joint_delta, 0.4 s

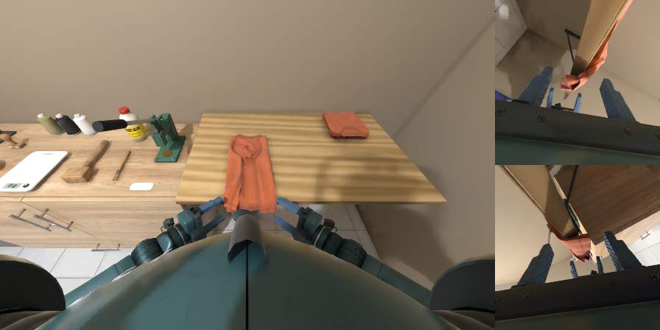R joints -17 48 -35 119 -165 -3 -66, 348 -104 779, 67 71 -21, -31 1 -95, 75. L joints -17 46 -35 122 -165 3 -69, 346 89 789, 67 -70 -23, 31 -1 95, 70. Torso joints 353. Base. Head 0 49. Camera 107 0 1278, 66 0 -75, 0 -100 0

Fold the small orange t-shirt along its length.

R565466462476504534500500 L536443491480641544339497 B500500500
